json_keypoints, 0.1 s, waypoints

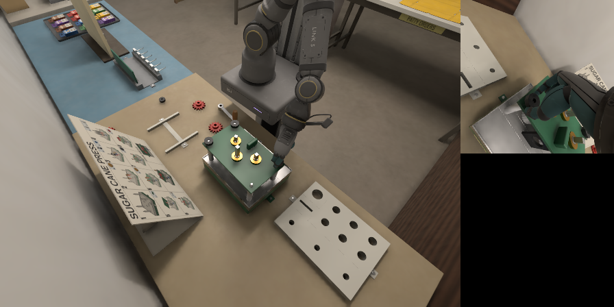R 322 321 177, 1 -2 -100, 98 18 0, 17, tips 11 18 104, 13 56 105, 6 38 52. Base. Camera 654 456 718, -38 -40 -83, -71 70 -1
{"arm": {"points": [321.4, 322.9, 296.9, 304.2, 317.4, 176.9, 340.2, 324.0, 177.0], "thumb": [11.4, 18.2, 104.3], "index": [12.9, 56.4, 105.5], "middle": [5.7, 38.3, 52.5]}, "base": [0.0, 0.0, 0.000]}

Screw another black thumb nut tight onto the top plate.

{"arm": {"points": [302.1, 310.0, 297.6, 284.0, 301.2, 177.6, 321.3, 317.4, 177.7], "thumb": [11.4, 15.2, 104.3], "index": [13.7, 59.0, 104.7], "middle": [5.8, 38.3, 52.4]}, "base": [0.1, -0.6, 0.000]}
